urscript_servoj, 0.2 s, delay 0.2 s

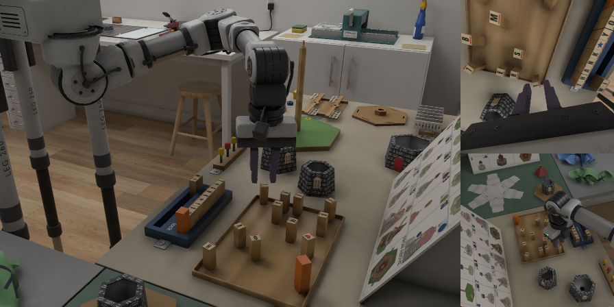R joints -59 102 86 113 77 89 7, 691 16 72, -1 0 -100, -87 -50 0, 26. Torso joints 517. Camera 987 -705 495, -41 80 -43, 89 46 0
servoj([-1.0367, 1.7846, 1.5079, 1.9636, 1.3452, 1.5499, 0.1203])
rq_move(195)
set_torso([0.517])

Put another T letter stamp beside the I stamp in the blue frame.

servoj([-1.0334, 1.7828, 1.5134, 1.9579, 1.3521, 1.5453, 0.1130])
